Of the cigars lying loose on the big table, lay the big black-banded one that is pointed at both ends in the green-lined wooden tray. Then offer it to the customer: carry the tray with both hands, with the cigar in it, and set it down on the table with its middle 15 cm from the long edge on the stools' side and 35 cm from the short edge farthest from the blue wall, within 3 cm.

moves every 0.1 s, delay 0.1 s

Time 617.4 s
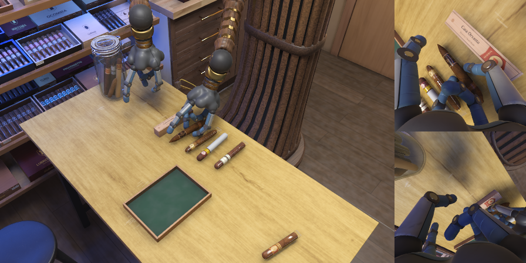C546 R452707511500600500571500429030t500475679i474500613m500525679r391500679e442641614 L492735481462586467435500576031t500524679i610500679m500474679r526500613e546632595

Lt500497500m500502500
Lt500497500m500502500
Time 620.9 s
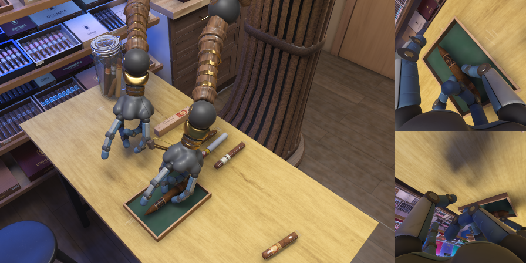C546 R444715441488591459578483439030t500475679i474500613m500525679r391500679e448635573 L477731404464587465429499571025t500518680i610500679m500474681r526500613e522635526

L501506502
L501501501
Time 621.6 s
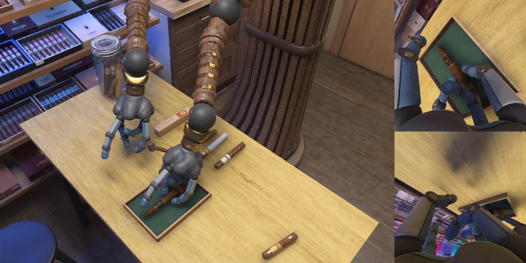C546 R444715441488591459578483439030t500475679i474500613m500525679r391500679e448635573 L476733404464587465429499571026t500518681i610500679m501473681r526500613e522636525

Lt500503500m500498500
Lm500497500
hold
Lt500503500m499498501
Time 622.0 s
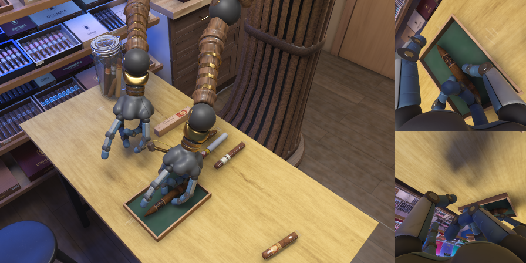C546 R444715441488591459578483439030t500475679i474500613m500525679r391500679e448635573 L476733404464587465429499571029t500520680i610500679m501472680r526500613e522636525

Lm499500501
Lm499502500
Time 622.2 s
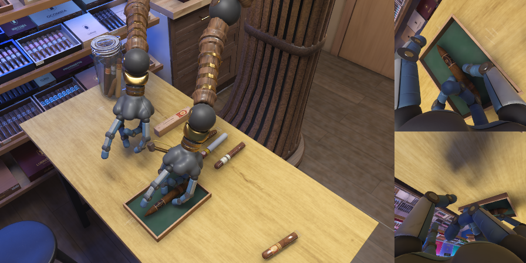C546 R443715441488591459578483439030t500475679i474500613m500525679r391500679e448635573 L476733404464587465429499571031t500522680i610500679m501471680r526500613e522636525

Lt500503500m498502500
hold
hold
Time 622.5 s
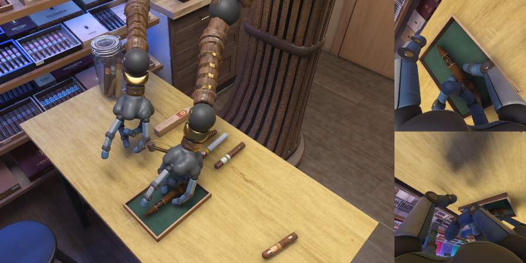C546 R444715441488591459578483439030t500475679i474500613m500525679r391500679e448635573 L476733404465587465429500571032t500524680i610500679m501472680r526500613e522636525

Lt500503500
R502499499 L500498501t500508500m498500500
R507501492 L501488501
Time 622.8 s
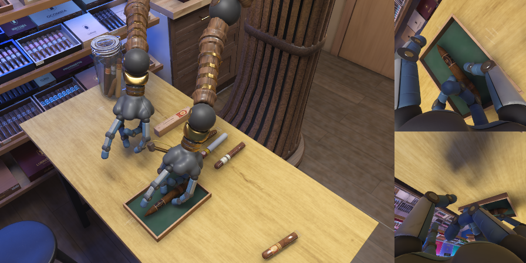C546 R444715441488591459578483439030t500475679i474500613m500525679r391500679e448635573 L476733404465587465429500571034t500526680i610500679m501473680r526500613e522636525

R514503483 L502477499500500501500
R519504475 L508473492500501504500t500501500
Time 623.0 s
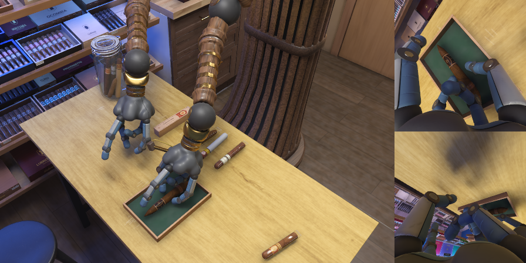C546 R445716439488591459578483439030t500475679i474500613m500525679r391500679e449635571 L476731404464587465429500571039t500531680i610500679m499473680r526500613e522636526

R521505471 L515475484500503508500t500498499
R523506470 L522484476500505511500
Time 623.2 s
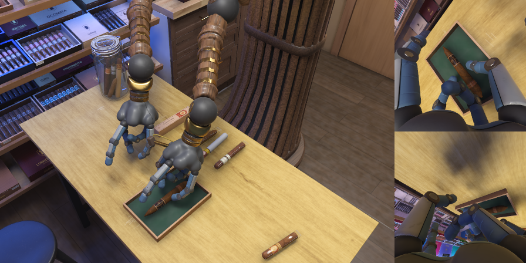C546 R448717434489591459578483439030t500475679i474500613m500525679r391500679e452633565 L477725403462586465430498571041t500533680i610500679m499473680r526500613e521635527

R523506470 L526495472499505513500
R521508473 L525503472499504513500t500499500e516511464
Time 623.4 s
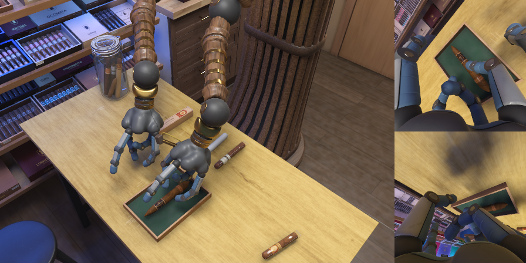C546 R453719427489591460578483439030t500475679i474500613m500525679r391500679e456631557 L481721398454582466433493573039t500531679i610500679m499473680r526500613e523637523

R517510477 L522508477500504511500t500499500
R512514486 L514512486500503507500
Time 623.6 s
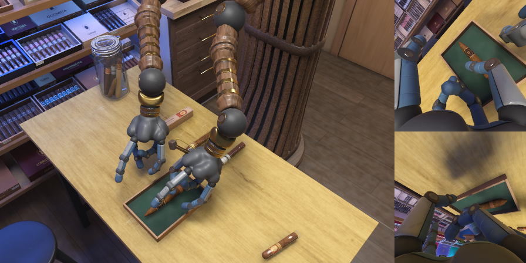C546 R457720422489591460578483439030t500475679i474500613m500525679r391500679e461629550 L485721393448579467435488575039t500531679i610500679m499473680r526500613e526639516

R506514494 L508515494499502504500
R502507500 L502509499
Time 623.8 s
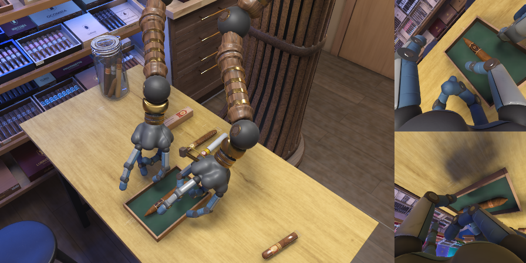C546 R461724416488591460578483439030t500475679i474500613m500525679r391500679e466628545 L490724388441574469439483577038t500530679i610500679m499473680r526500613e530641510

R500501502
hold
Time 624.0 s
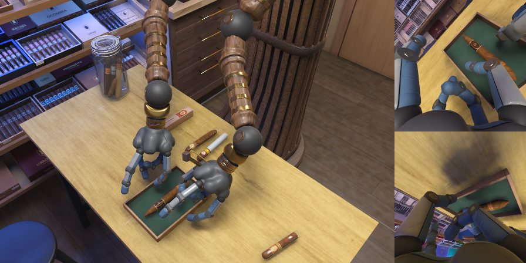C546 R461726416488591460578483439030t500475679i474500613m500525679r391500679e468628544 L490727387439573469440483578038t500530679i610500679m499473680r526500613e531642509

hold
hold
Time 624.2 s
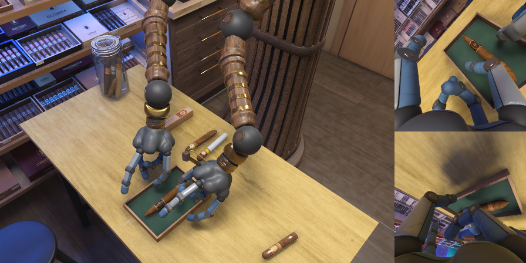C546 R461726416488591459578483439030t500475679i474500613m500525679r391500679e468628544 L490727388439573469440483578038t500530679i610500679m499473680r526500613e531642509

hold
hold
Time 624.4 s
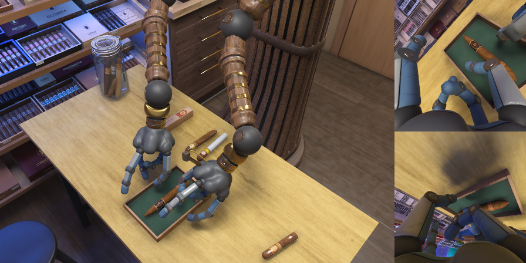C546 R461726416488591459578483439030t500475679i474500613m500525679r391500679e468628544 L490727387439573469440483578038t500530679i610500679m499473680r526500613e531642509

R500498503 L499498502
hold
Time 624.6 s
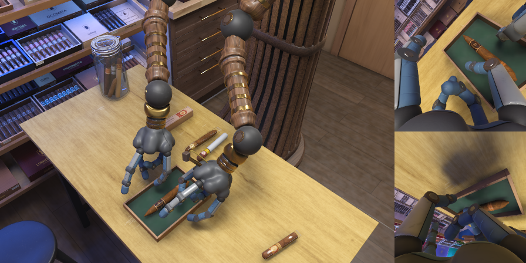C546 R461726416488591459578483439030t500475679i474500613m500525679r391500679e468628544 L490727387439573469440483578038t500530679i610500679m499473680r526500613e531642509

hold
R500499501
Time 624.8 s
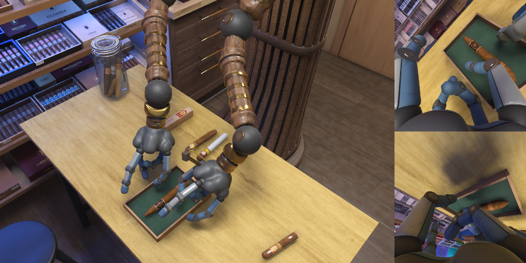C546 R461726416488591459578483439030t500475679i474500613m500525679r391500679e468628544 L490727388439573469440483578038t500530679i610500679m499473680r526500613e531642509

hold
R500503501 L501503501
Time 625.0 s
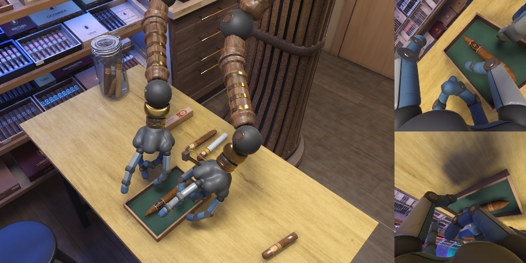C546 R461726416488591459578483439030t500475679i474500613m500525679r391500679e468628544 L490727388439573469440483578038t500530679i610500679m499473680r526500613e531642509

R501510502500500499500 L501511501
R501514502 L501515501
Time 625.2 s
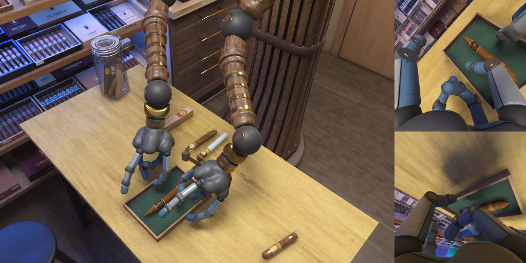C546 R461727416488591459578483439030t500475679i474500613m500525679r391500679e468628543 L490727388439573469440483578038t500530679i610500679m499473680r526500613e532642509

R500512502 L501512501
R501507502 L501507501
